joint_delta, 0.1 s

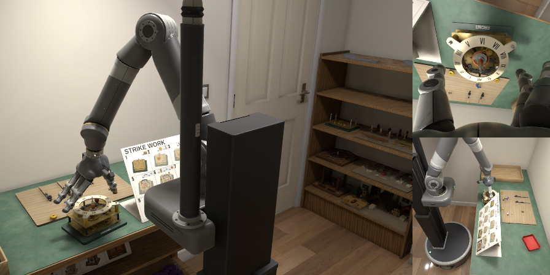R joints -11 24 17 129 -37 23 -50, 478 189 136, 19 3 -98, -15 99 0, 152, tips 0 -93 176, 30 125 156, 0 91 178, -30 122 159. Torso joints 849. Base. Camera -746 699 842, 71 -61 -35, -65 -76 3

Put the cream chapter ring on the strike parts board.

R489512488498493488515500t500500500i500500500m500499500r500504497 B500500500
